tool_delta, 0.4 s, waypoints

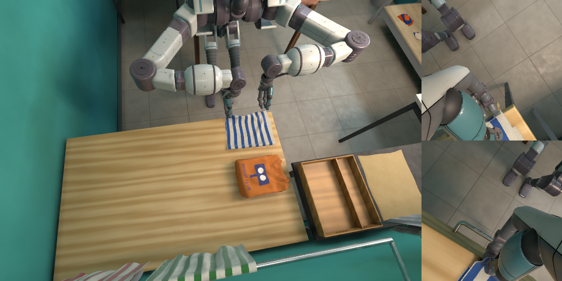R 141 1018 528, 10 72 -69, -12 69 71, 0, tips 20 49 153, 31 64 155, 6 69 152. L 358 985 570, 12 64 -76, 10 -77 -63, 27, tips 21 -35 153, 30 -82 155, 6 -82 154. Base. Camera 1814, 3 94 33, 100 -3 0

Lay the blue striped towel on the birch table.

R500500500t502517494i499486494m500500500 L500485504506500500501t500500500i500500500m500500500 B500500500
